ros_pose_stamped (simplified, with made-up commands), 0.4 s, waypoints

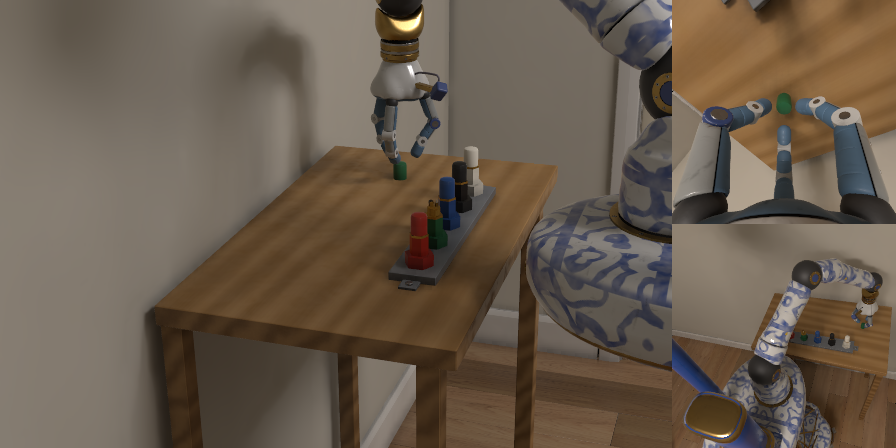R 507 -303 48, 0 0 -100, 88 48 0, 33, tips 0 -25 146, 21 12 147, -21 13 147. Base. Camera -12 1306 625, 34 -86 -38, -93 -35 -3
pose: {position: {x: 0.5074, y: -0.3031, z: 0.0479}, orientation: {x: 0.508, y: 0.861, z: 0.001, w: 0.002}}
gripper: {position: 0.0330}
thumb: {thumb_x: 0.0000, thumb_y: -0.0247, thumb_z: 0.1465}
index: {index_x: 0.0209, index_y: 0.0119, index_z: 0.1467}
middle: {middle_x: -0.0213, middle_y: 0.0127, middle_z: 0.1468}
base: {forward: 0.0000, left: 0.0000, turn_left: 0.000}

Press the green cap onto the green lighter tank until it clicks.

pose: {position: {x: 0.5078, y: -0.3032, z: 0.0266}, orientation: {x: 0.508, y: 0.861, z: 0.001, w: 0.002}}
gripper: {position: 0.0332}
index: {index_x: 0.0211, index_y: 0.0121, index_z: 0.1468}
middle: {middle_x: -0.0212, middle_y: 0.0126, middle_z: 0.1468}
base: {forward: 0.0000, left: 0.0001, turn_left: 0.000}
